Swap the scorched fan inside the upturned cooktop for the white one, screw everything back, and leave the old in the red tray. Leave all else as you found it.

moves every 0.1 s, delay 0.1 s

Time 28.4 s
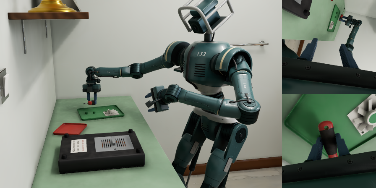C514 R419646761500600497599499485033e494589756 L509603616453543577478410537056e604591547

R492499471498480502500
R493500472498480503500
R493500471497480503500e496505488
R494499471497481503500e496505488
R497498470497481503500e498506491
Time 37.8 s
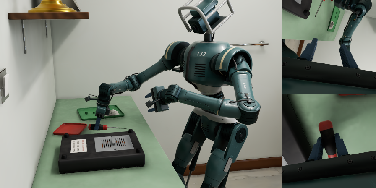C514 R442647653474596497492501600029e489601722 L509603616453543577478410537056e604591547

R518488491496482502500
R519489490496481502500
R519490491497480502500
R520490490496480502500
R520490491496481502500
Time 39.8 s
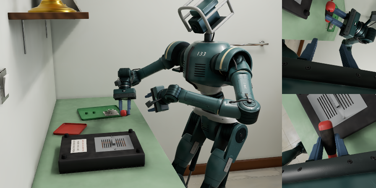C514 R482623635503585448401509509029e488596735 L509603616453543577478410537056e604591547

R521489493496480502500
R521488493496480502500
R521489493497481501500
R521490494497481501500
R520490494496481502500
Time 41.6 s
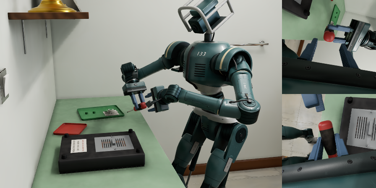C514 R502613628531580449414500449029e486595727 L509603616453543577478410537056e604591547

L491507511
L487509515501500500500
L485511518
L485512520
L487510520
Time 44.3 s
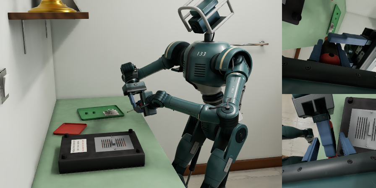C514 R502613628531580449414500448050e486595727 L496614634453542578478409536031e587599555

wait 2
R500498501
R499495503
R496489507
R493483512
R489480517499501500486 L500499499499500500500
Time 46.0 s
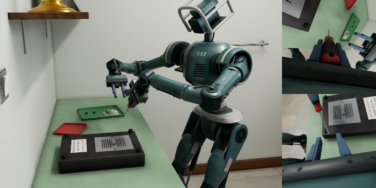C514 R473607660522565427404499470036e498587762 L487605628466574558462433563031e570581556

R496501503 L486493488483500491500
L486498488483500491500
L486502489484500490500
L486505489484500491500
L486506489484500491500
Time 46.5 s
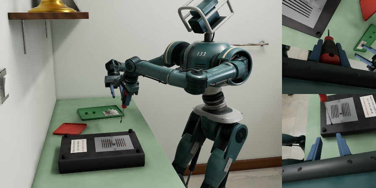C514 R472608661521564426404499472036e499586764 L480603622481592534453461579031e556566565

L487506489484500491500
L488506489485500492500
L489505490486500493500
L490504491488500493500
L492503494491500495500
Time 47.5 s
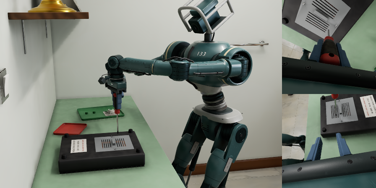C514 R472608661521564426404499472036e499586764 L472607615500600500449500586031e541557587

hold
hold
L500499501500522500500
L499499501500544500500
L498499502500555499500
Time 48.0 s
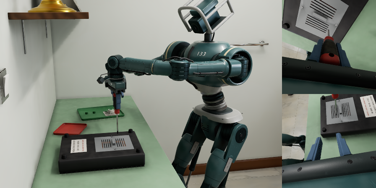C514 R472608661521564426404499472036e499586764 L472607615500600500467500594031e541557587

L497500503500556499500
L496501504500555500500
L495501504500555500500
L495501504500556500500
L495502504500555500500
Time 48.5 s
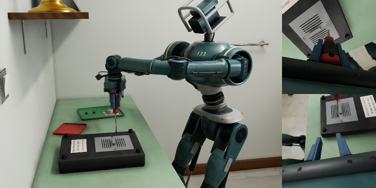C514 R472608661521564426404499472036e499586764 L470608617500600500561500579031e540557590

L494502503500556500500
L494503503500557500500
L494502503499556500500
L495503503499556500500
L495502502500555500500
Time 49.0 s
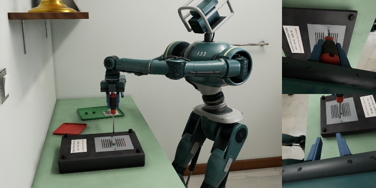C514 R472608661521564426404499472036e499586764 L467609619500600500600500501031e538557595

L496502501500555500500
L497502500500556500500
L498502500499552500500
L499501500500534500500
L500500500500514500500
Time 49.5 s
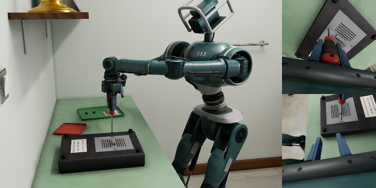C514 R472608661521564426404499472036e499586764 L465610619499600500558500418031e537558598

L500500499500503500500
L500500500
hold
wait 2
L500502501
L499505501
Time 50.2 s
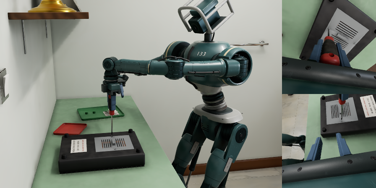C514 R472608661521564426404499472036e499586764 L465610619499600500547500412031e537558598

L499507501
L500507500
L500506500
L500505500500496500500
L500505501501477500500
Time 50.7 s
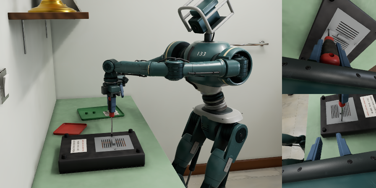C514 R472608661521564426404499472036e499586764 L465613619499600499547500412031e537559598

L500505501501455500500
L499505501501442500500
L499505501501440500500
L499505501501439501500
L499505500502439501500
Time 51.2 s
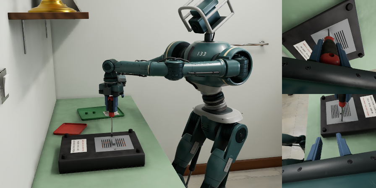C514 R472607661521564426404499472036e499586764 L465613619500600499590500456031e537559599

L499505500502439501500
L498504500501439501500
L498503500501440501500
L498503500501440501500
L498503499501439501500
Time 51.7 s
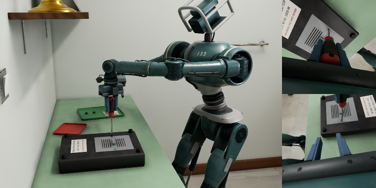C514 R472607661521564426404499472036e499586764 L465613620500600500575500566031e537559599

L499503499501439501500
L499503499500439501500
L499503499500440501500
L499503499500440501500
L499503498500439501500
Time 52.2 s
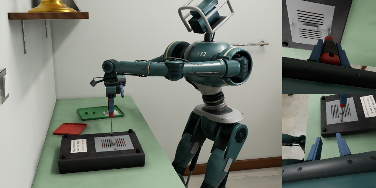C514 R472607661521564426404499472036e499586764 L465613620499600500488500599031e537559599

L500503498500439501500
L500503498500440501500
L500503499500440500500
L500503499500440500500
L501503499500440500500
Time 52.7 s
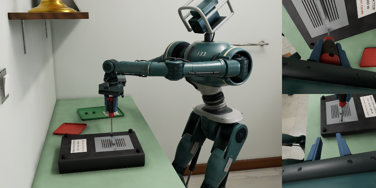C514 R472607661521564426404499472036e499586764 L465613619499600500407499537031e537559599

L501503499501443500500
L501503499500463500500
hold
hold
hold
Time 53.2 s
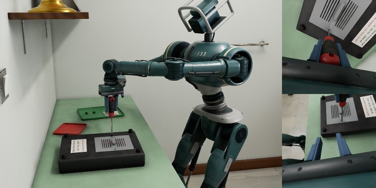C514 R472607661521564426404499472036e499586764 L465613619499600499411498454031e537559598

L500498499
L500494499500504499500
L500493499500523499500
L499496500499545500500
L499498500499557500500
L499499501499560500500
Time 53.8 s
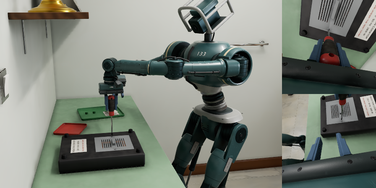C514 R472608661521564426404499472036e499586764 L465611619499600499404499473031e537558599

L499499501500560500500
L499500501500559500500
L500500500499560499500
L500500501499560499500
L500500501499560500500
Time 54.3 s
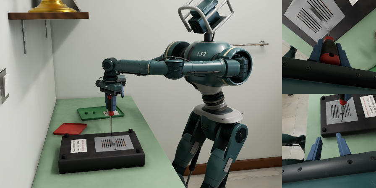C514 R472608661521564426404499472036e499586764 L464611619499600500438499578031e537558599

L500500501500560500500
L501500500499561500500
L501500501499560499500
L501499500499560500500
L501499500500560499500
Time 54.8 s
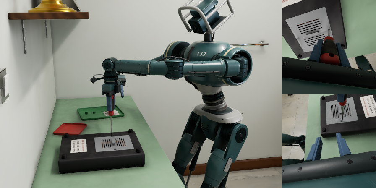C514 R472608661521564426404499472036e499586764 L465611620499600500539501592031e537558599

L501500500500561499500
L501500501499559500500
L501500500499560500500
L501499499499560500500
L500500499499560499500
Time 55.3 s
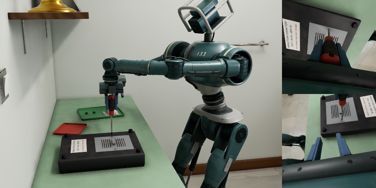C514 R472608661521564426404499472036e499586764 L465611620499600500600501510031e537558598

L500500499499560499500
L500500500499561499500
L501500500500556500500
L500500499500536500500
L500500499500514500500
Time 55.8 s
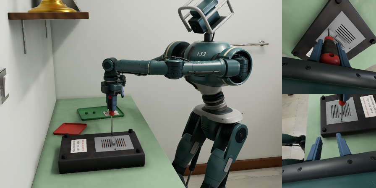C514 R472608661521564426404499472036e499586764 L465611620500600499565500424031e537558598

hold
hold
L500502500500500500500
L500505501
L500507501
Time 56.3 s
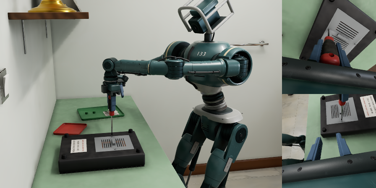C514 R472608661521564426404499472036e499586764 L465611619499600500547500412031e537558598

L500506501500496500500
L500504502501477500500
L500503502501455500500
L500503502502443500500
L500504501502440500500
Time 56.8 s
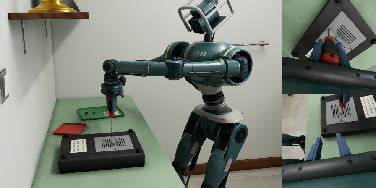C514 R472607661521564426404499472036e499586764 L465613620499600499572500430031e537559599

L499503501502439501500
L499503501502439501500
L499503501502440501500
Re500500500 L498503501502440501500e500506500
L498503501501439501500
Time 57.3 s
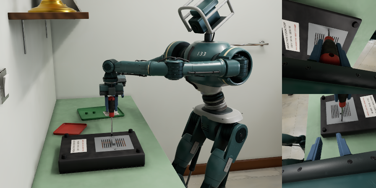C514 R472608661521564426404499472036e499586764 L465613620499600499596501529031e537559599

L498503500501439501500
L498503499501439501500
L499503499502439501500
L499503499501439501500
L499503499501439501500
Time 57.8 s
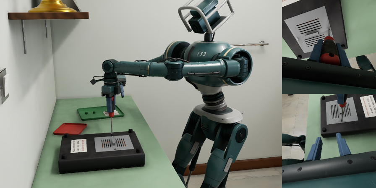C514 R472607661521564426404499472036e499586764 L465613620500600500520500598031e537560600

L499503499500440501500
L500503499500440501500
L500503499501439501500
L500503498501439501500
L500503498501439500500
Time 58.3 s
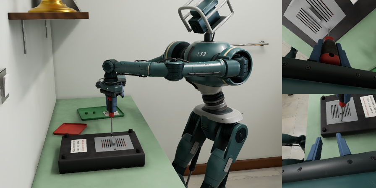C514 R472608661521564426404499472036e499586764 L465613619499600499424499565031e537560599

L500503499500440500500
L501503499500439500500
L501503499500443500500
L501498499501462500500
L501494499500488500500
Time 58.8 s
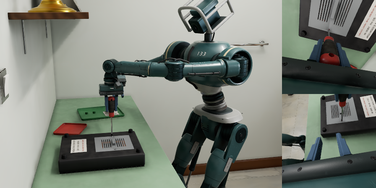C514 R472607661521564426404499472036e499586764 L465613619499600499406498466031e537560598

L500493500499520499500
L499495500499545499500
L499499500499557499500
L499500500500560500500
L500500500500560500500
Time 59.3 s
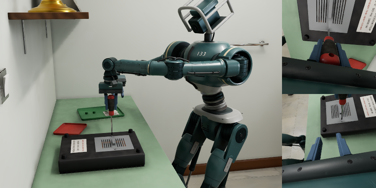C514 R472608661521564426404499472036e499586764 L465611619499600499400499505031e537559599

L500500501499559500500
L499500501499559500500
L499499501499560499500
L500499501499560499500
L500500501500561500500
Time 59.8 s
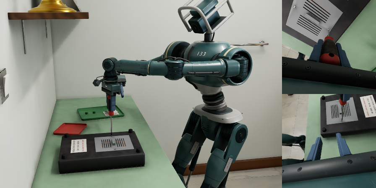C514 R472608661521564426404499472036e499586764 L464611619499600499456500590031e537558599

L500500500500560500500
L500500500500560500500
L500500501499560499500
L501500501499560499500
L501500501499561500500
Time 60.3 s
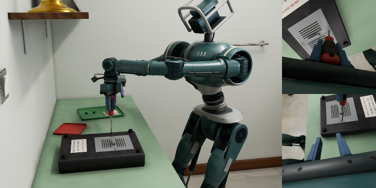C514 R472608661521564426404499472036e499586764 L464611620499600500549500587031e537558599

L501499500499560500500
L501499500499559500500
L501500500500559499500
L501500499500560499500
L501500500499560499500
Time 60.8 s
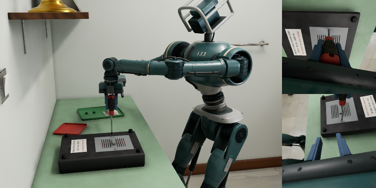C514 R472608661521564426404499472036e499586764 L465611620499600500599501488031e537558599

L501501500499560500500
L500502500499556500500
L500506499500537500500
L500508500500511500500
L500506500500479500500
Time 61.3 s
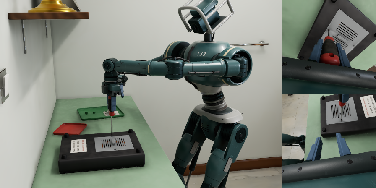C514 R472608661521564426404499472036e499586764 L465612620499600500549500413031e537559598

L500506500500454500500
L499506500501442500500
L499506500501440500500
L498506501501439500500
L498506500501438500500
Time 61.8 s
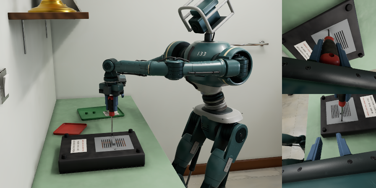C514 R472607661521564426404499472036e499586764 L465612620500600500594500465031e537559599

L499506500501438501500
L499506500501439501500
L499506499501439500500
L498506499501439500500
L499504500501439501500
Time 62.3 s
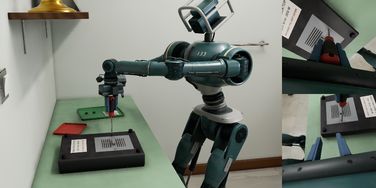C514 R472608661521564426404499472036e499586764 L465613620500600500575500566031e537559599

L499504500501438501500
L499504499501438501500e500505497
L499504499501438501500e500505498
L499504499500439501500e500504498
L499504499500439501500
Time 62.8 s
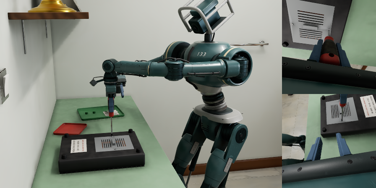C514 R472608661521564426404499472036e499586764 L465613620499600500488500599031e537560599

L500503499500438501500
L500503499500439501500
L500503499501440501500
L500503499501439500500
L501503499501438500500
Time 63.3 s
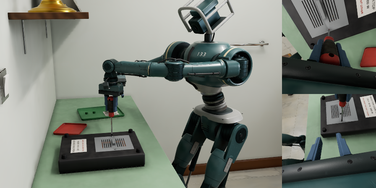C514 R472607661521564426404499472036e499586764 L465613619499600499407499538031e537560598

L501503500500442500500
L501503500500463500500
hold
hold
hold
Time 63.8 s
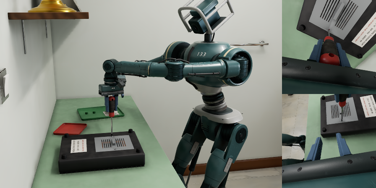C514 R472607661521564426404499472036e499586764 L465613619499600499411498454031e537560598

L500499499
L500495499500503499500
L500494499500523499500
L500495500499545500500
L499498501499557500500
L499499501499560500500
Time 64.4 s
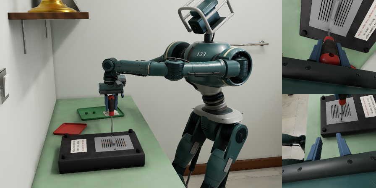C514 R472608661521564426404499472036e499586764 L465611619499600499404499474031e537559598

L499500501499560499500
L499500500499560500500
L499500501500559500500
L500500501500560500500
L500500501499560499500
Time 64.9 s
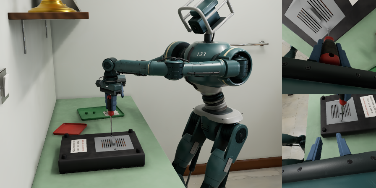C514 R472608661521564426404499472036e499586764 L464611619498600499430499571031e537559599

L500500501499560500500
L500499501499560500500
L501499500499560500500
L501500500499559499500
L501500500499560499500
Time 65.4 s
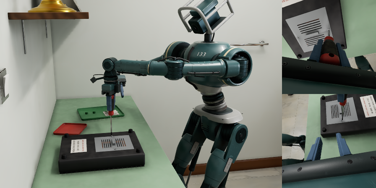C514 R472608661521564426404499472036e499586764 L464611620498600500529501596031e537558599

L501500501500561499500
L501500500500560500500
L501500500499560500500
L501500500499560500500
L500499500499561499500
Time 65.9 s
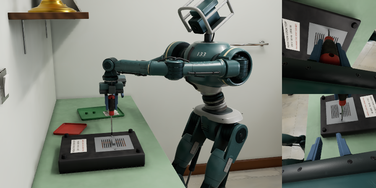C514 R472608661521564426404499472036e499586764 L465611620499600500598501521031e537558598

L500500499499560499500
L501501499499560499500
L501503499500556499500
L500505500500536500500
L500508501500511500500
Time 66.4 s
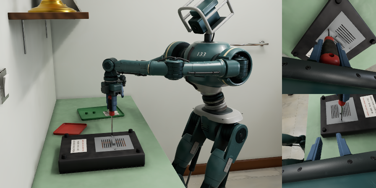C514 R472608661521564426404499472036e499586764 L465611620500600499565500424031e537559599

L500506501500479500500
L500504501501454500500
L500504501502442500500
L500504501502440500500
L500504501502440500500
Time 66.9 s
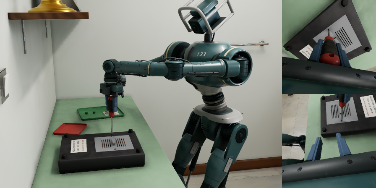C514 R472607661521564426404499472036e499586764 L465613620499600499585500448031e537559599

L499504502501439500500
L499504501501439500500
L499504501501440501500
L499504500502439501500
L499504500502439501500
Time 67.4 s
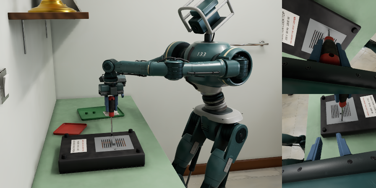C514 R472608661521564426404499472036e499586764 L465613620499600499587501549031e537559599

L498504500502439501500
L499504500501439501500
L499504500501439501500
Re500500499 L499504499501439501500e500506499
L499504499501439501500
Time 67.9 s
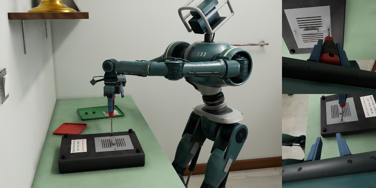C514 R472607661521564426404499472036e499586764 L465613620499600499510501599031e537559599

L499504499501439501500
L499504499501439501500
L500504499501439501500
L500504499501438501500
L500504499501439501500
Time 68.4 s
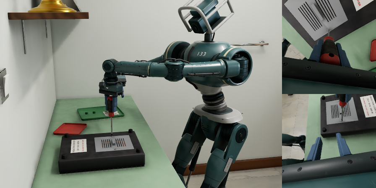C514 R472608661521564426404499472036e499586764 L465613619499600499412499547031e537560599

L500504499501439500500
L500503499501443500500
L500499499500463500500
L500495500500488500500
L500493500500520500500
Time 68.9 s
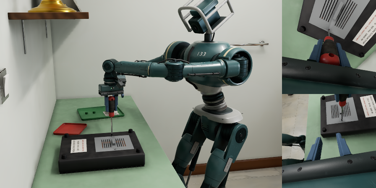C514 R472608661521564426404499472036e499586764 L465613619499600499410499456031e537560599

L500495500499545500500
L500499500499557500500
L499500500499559499500
L499500500499559499500
L499500501499560500500
